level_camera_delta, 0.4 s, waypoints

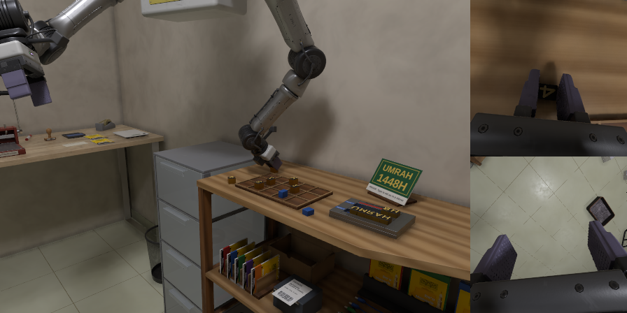R -441 57 733, 29 94 -19, 15 -24 -96, 94. L 153 366 1257, 59 70 40, 57 0 -82, 25. Camera 1260, 0 26 97, 100 0 0

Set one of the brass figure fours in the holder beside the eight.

L504470493500505500475
